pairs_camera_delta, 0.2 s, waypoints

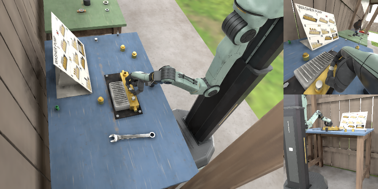R -65 -22 1145, -47 68 56, -58 -72 39, 4, tips 22 39 128, 24 72 130, 8 54 76, -14 51 67. Base. Camera 1817, 11 -59 -80

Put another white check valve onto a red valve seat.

position x=+0 y=+0 z=+1 rotation rx=+0.0 ry=-0.1 rz=-0.2 grip=+1 thumb thumb_x=+0 thumb_y=+0 thumb_z=+0 index index_x=+0 index_y=+1 index_z=+0 middle middle_x=+0 middle_y=-1 middle_z=+1 ring ring_x=+0 ring_y=-1 ring_z=+0 | base forward=+0 left=+0 turn_left=+0.0
